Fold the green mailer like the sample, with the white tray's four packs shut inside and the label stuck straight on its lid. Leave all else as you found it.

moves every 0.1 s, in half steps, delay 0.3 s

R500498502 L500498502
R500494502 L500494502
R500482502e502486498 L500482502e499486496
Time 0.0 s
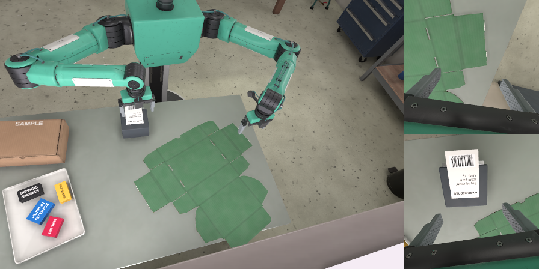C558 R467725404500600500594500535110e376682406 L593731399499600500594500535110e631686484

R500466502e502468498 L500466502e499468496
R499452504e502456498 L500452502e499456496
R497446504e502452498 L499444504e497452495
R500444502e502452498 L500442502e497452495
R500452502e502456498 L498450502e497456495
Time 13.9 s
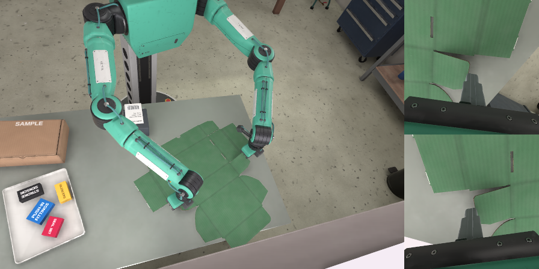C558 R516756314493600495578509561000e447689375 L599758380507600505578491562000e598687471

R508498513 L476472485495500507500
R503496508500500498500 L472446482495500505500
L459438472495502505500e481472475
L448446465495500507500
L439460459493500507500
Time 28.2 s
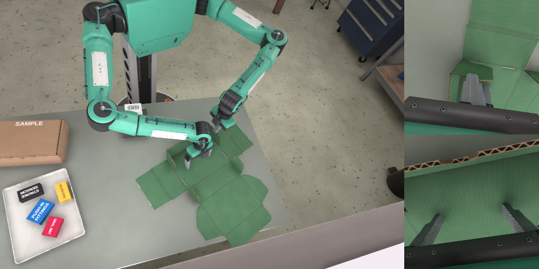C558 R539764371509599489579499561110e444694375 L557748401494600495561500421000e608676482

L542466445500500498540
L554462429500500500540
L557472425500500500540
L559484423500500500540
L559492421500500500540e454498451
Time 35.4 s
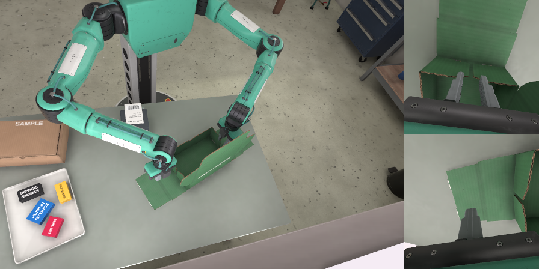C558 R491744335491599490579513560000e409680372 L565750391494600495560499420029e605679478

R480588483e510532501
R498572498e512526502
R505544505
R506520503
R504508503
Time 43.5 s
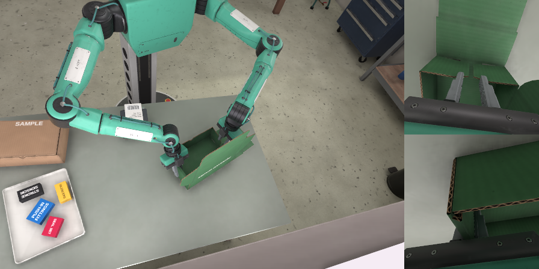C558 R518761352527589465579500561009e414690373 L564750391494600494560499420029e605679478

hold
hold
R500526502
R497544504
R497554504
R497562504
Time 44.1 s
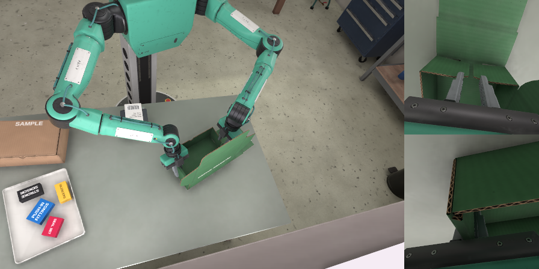C558 R518761352527590465579500561009e414690373 L564750391494600494560499420029e605679478

R498560502498502500500
hold
hold
hold
hold
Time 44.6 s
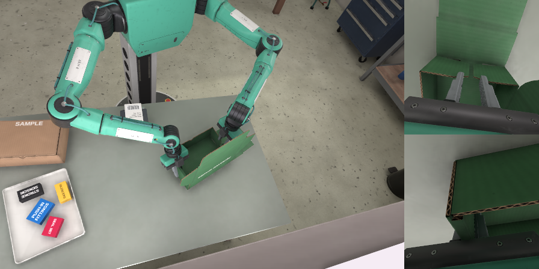C558 R518762352526591466579500561010e415691373 L565750391494600494560499420029e605679477

hold
hold
hold
R500530500
R500508500e498498500
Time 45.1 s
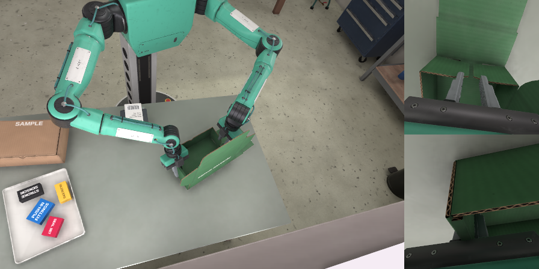C558 R518762352526591466580500561009e415691373 L565750391494600494560499420029e605679478

R500504500
R500502502
hold
hold
R500502500496500497504 L503498505e498492498
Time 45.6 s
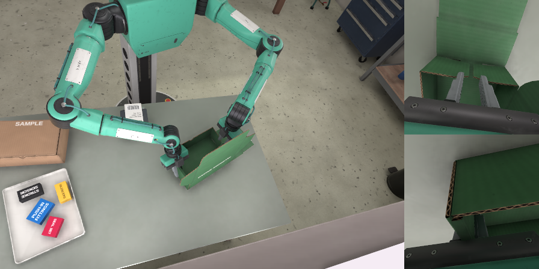C558 R518762352526591466580500561009e414690373 L565750391494600495560499420029e605679478

L509472509502498500495
R500502500 L536472531
L563484557500498500495
L567496560500488498500
L549500543501478496495e527492542
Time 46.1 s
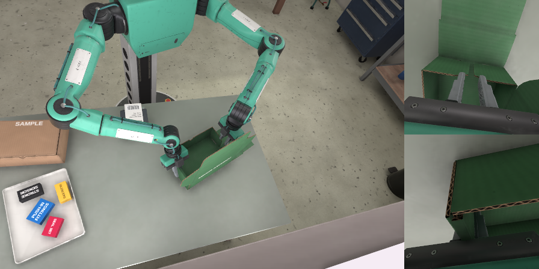C558 R518762352526591466580500561009e414689373 L567746393494600496561500421024e608676481

L535502527501468496500e515490524
L527504522501464496495
L526504520501462494500
L525506522501462494497
L526504520503462496500
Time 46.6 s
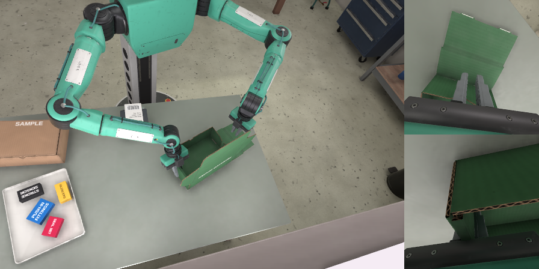C558 R518761352526590466580500561009e413690373 L580746404498600495576499435010e615674492

L526506520503462496497
L526506520501462494500
L526506520501464494500e505494509
L526506520501464496500
L526506520501462496500
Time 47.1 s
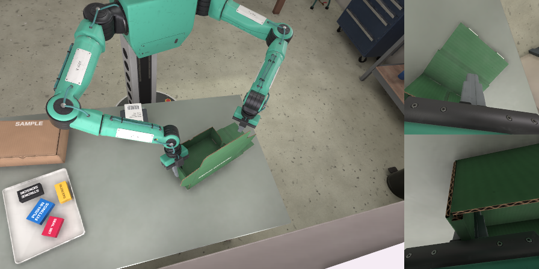C558 R518761352526590466580500561009e414690373 L587748409504600497594495466000e617675497

L526508520501462494500
L526508520503462494500
L524508519503462496500
L526508520501462496500
L526510520501462494500
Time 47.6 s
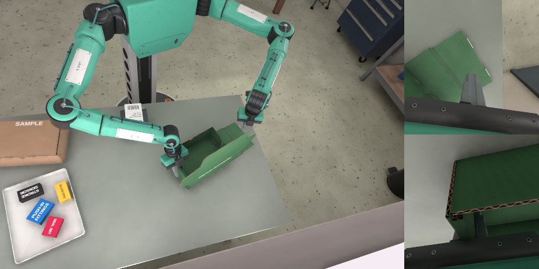C558 R518761352526590466580500561009e413690373 L594749413509600500600491499000e619674500

L524512519501464494500
L520516517501464496500e500504500
L516520514501462496500e499502496
L513524512501462494500e495510489
L509530507501464494500
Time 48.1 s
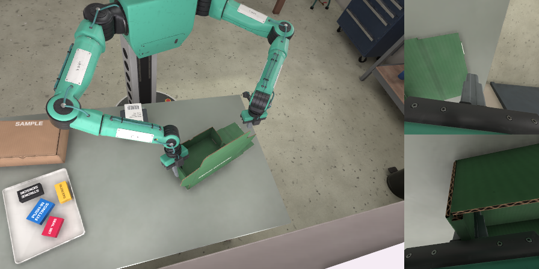C558 R518761352526590466580500561009e414690373 L601753418512599505594487533000e620675503

L505544505501470496500
L499558504500478498500
L496552501
L494536499500496500500
L496516499
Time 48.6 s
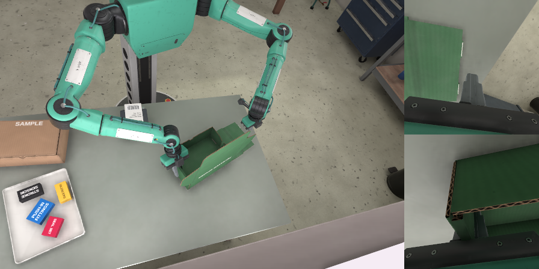C558 R518762352526590466580500561009e414690373 L603763420514599510579483558000e619680501

L496514499
hold
hold
L487510492
L478508487
L472508482
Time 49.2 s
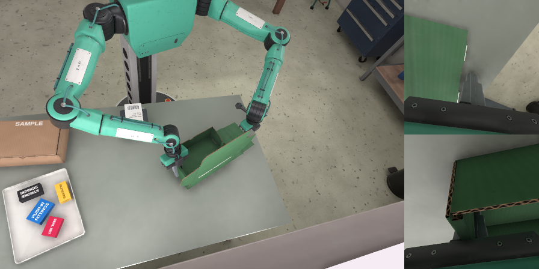C558 R518761352526590466580500561009e414690373 L603766420514599510578483560000e618682499

L476506485
L483502492
L489496494e497496494
L488484496e499490496
L488466496e502486502
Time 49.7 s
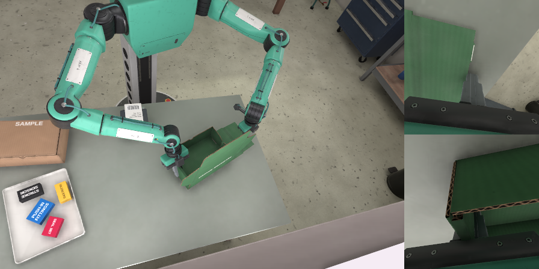C558 R518762352526590466579500561009e414690373 L600766418514598512578481560000e617683497

L485454494493502507500e507484511
L479448489488502514500e510482517
L474450484483502522500
L470454482480502528500
L466464479478502531500
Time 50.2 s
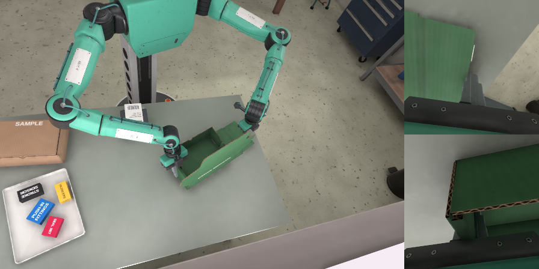C558 R517762352526591466579500561009e413690373 L599760417512599509579485560000e618678499

L463472477476502531500
L463482477475500533500
L461492476477502533500
L467508477477502533500
L470520480476502531500
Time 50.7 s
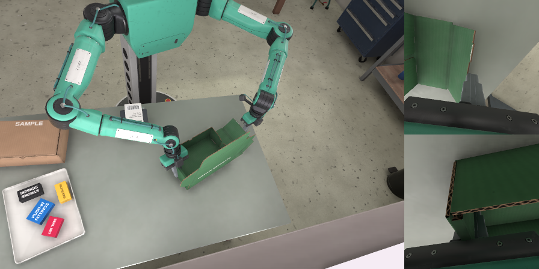C558 R517762352526591466579500561009e413690373 L592750412488599490579515560000e621681507

L478522487476500531500
L483518492476500531522e500546530
L481514489475500533500e497548524
L478512487476500531538e493550519
L472512482478500529500
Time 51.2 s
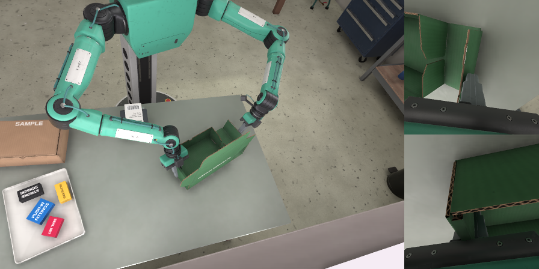C558 R517762352526591466579500561009e413689373 L585753406461588471570548553000e622692515

L469508478478502527527
L463504475481502524500
L463498475485500518495
L472490482497500506500
L481482489508500489494
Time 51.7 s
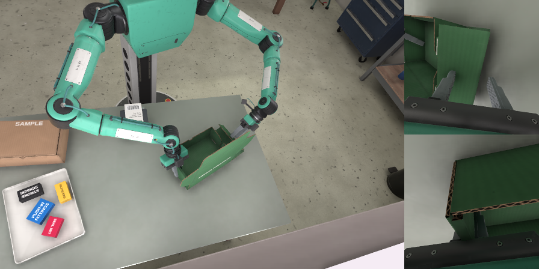C558 R517762352526591466579500561009e413689373 L579757402441567455553574540070e620705518

L477476489513500476500
L472470484515500468500e505434450
L468470480513498463500e500428441
L465470477511498461500
L459476474509498461500
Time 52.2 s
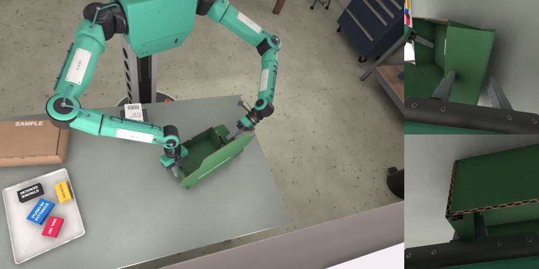C558 R517762352526591466579500561009e413689373 L573753397444570456557571542058e620698511

L461484474507496463497
L476490485503496476500
L491494495501500490500
hold
hold
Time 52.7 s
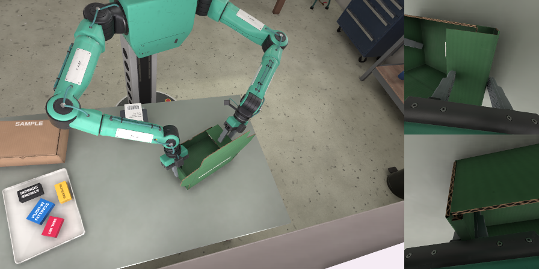C558 R518761352526590466579500561009e413690373 L564748391471588462575545549056e616685496

hold
hold
L495512481500496484513
L491528462502494468505
L492536469509492463500
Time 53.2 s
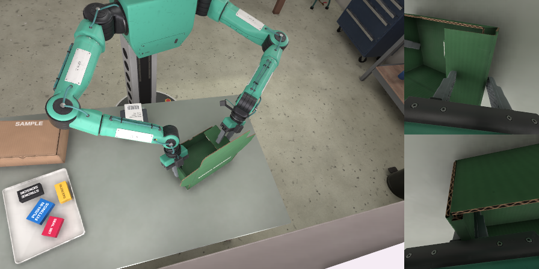C558 R518761352526590466579500561009e413690373 L563747391473589463576544549056e616684496

L501536492515490464483e462480440
L505536507513490465500e465484449
L505540511509490467490e467490457
L509534511499492466485
L507532511490494470490
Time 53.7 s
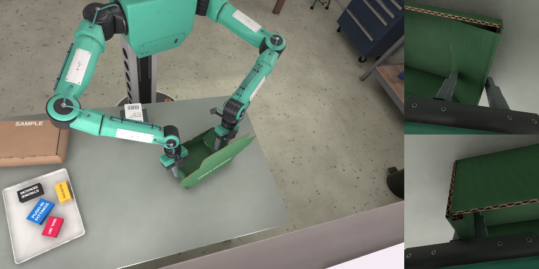C558 R517762352525590466580500560009e414689373 L563755386503595470581515557050e607679481

L505524509487496480464
L503512508489498490500
L497510504492502501500
L497508504492502503500
L497504504491504507500
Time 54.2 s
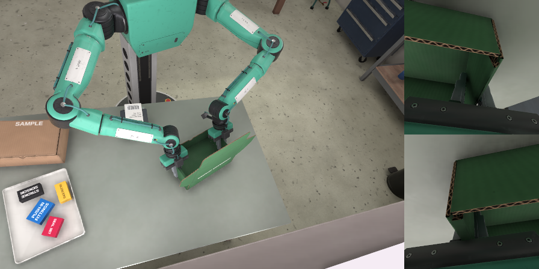C558 R517761352526590466580500560009e413689373 L566759389525591466580500560015e605678478

L499500504491506509500
L499496504495502505500
L499496504500498500500
L499496504502498498500
L499496504503496496500
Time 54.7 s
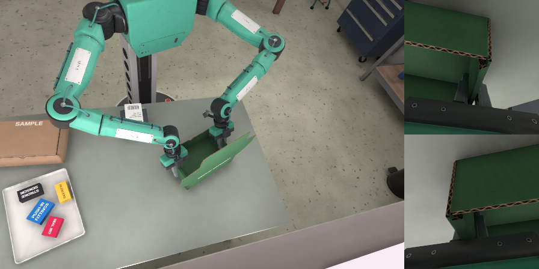C558 R517762352525591466580500560009e414689373 L567759389523590462581504559010e607679480

hold
L500496502
Le497496495
hold
hold
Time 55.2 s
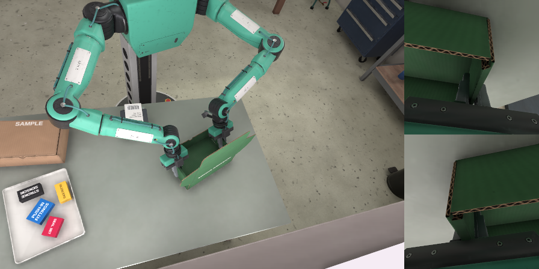C558 R517762352526591466579500561009e414689373 L567759390527590465580500560008e606678479

hold
L500516502500500502508
L500534502
L499552504500498500508
L499570504
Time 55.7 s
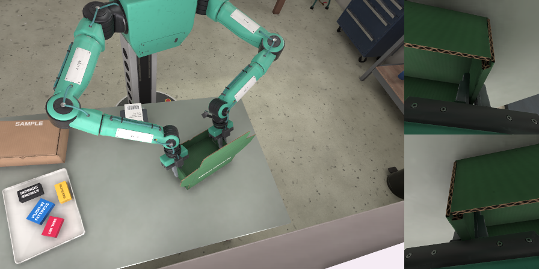C558 R517762352525591466580500560009e414689373 L567760389526590464580500560009e606677479

L499574504
L500570502e489534492
L502568502
L502562500498500500508
R503502496500500500500 L503504496500500500500
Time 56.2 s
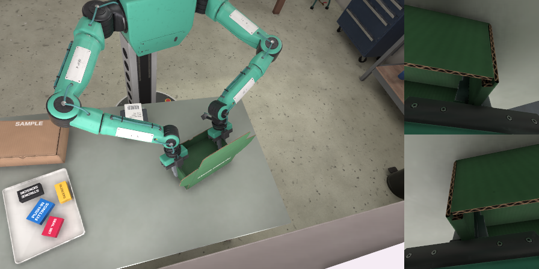C558 R517762352525591466580500560009e415689373 L567764390526590466580500560010e605681478

hold
hold
hold
hold
R496496512500502500500 L499494506496502497504
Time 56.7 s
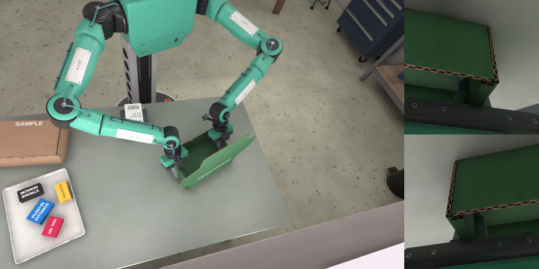C558 R517762351525591466580500560009e414689373 L567764389525591467580500560009e605680478

R495488520500504500500 L501486510496504497500
R494482529500508500500 L504480515496506497500
R493482539502510502500 L504482519498510498500
R490490545502512502500 L505490521498512500500e514490518
R490498547502512502500 L505498521498512500500e514492518
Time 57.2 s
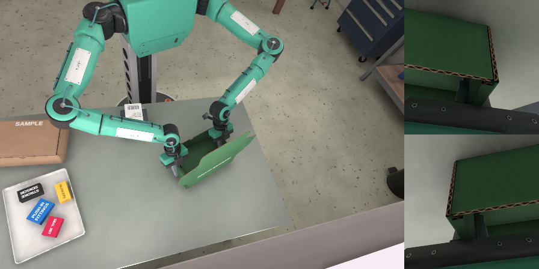C558 R517760354525590465582500557009e413689373 L567762390524591466582500558009e607679480

R492504547502512500500 L505504521498512498500
R492510543502510502500 L503510521498510498500
R494512531502508502500 L504512515498508498500
R497516524502506500521 L503514508498506498521
R498510514 L501510504
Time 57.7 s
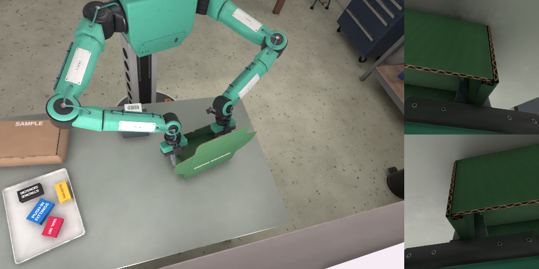C558 R514760365520590462588500548009e414690373 L569762395520591463588500548009e610677485

hold
hold
hold
hold
R500460500e499478496 L499460504
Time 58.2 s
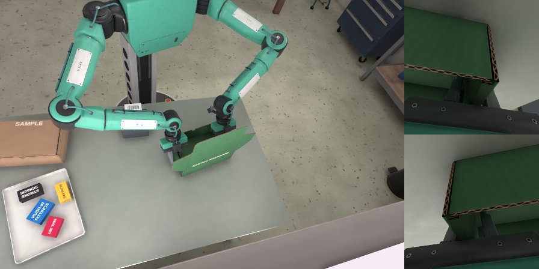C558 R514762368519591463589500545030e415692373 L569763396519591462589500546030e611678486

R500416500e499452492 L499414504
R500390500 L499386504498500500500
R492394501 L501396506500504500500e508440515
R465414491 L501426504500518500500e509454519
R434440481502500502500 L501460506500532500500
R410466478504500503500 L503480510498538500500
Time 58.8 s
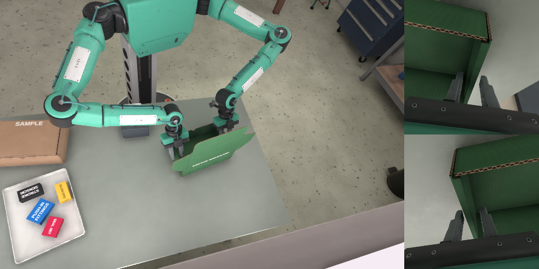C558 R514745368519591463589500545030e412682372 L569747397519590462589500545030e613667489

R400480476508500503500e402484525 L506482513498538500500
R394486477509500505500e401482531 L508486517498538500500
R396486478511500508500 L510490517498538500500
R396488478511502508500 L509496519500538500500
R398486476511502506470 L511494520500540500500
